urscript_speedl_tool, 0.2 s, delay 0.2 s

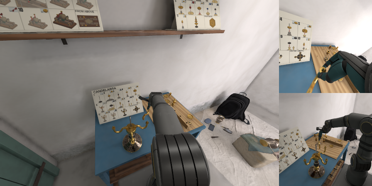R 69 480 488, -29 95 10, 47 5 88, 7, tips 13 24 104, 13 50 105, 6 37 53. Base. Camera 707, 0 59 81, 100 0 0

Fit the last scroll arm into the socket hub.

speedl(in_tool([0.128, -0.075, 0.017, 0.27, -0.03, -0.66]), a=5)
rq_move(255)
set_thumb([0.000, 0.000, 0.000])
set_index([0.000, 0.000, 0.000])
set_middle([0.000, 0.000, 0.000])
set_base([0.000, 0.000, 0.00])
